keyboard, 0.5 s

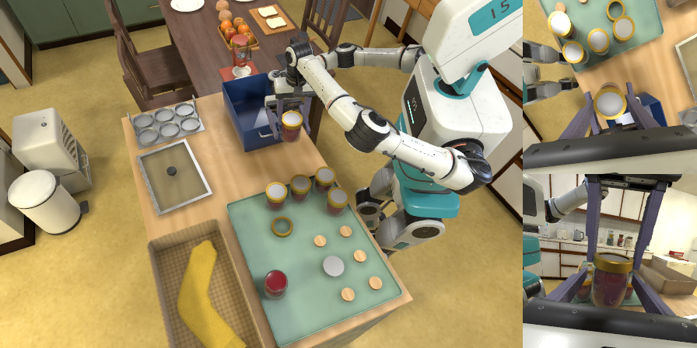R 112 886 799, 20 9 -98, -98 0 -20, 104. L 109 836 814, 0 100 0, -99 0 -11, 73. Base. Camera 1068, 0 82 57, 100 0 0

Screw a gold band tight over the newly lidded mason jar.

R> f1 x42 L> a1 r1 w1 q1 x8
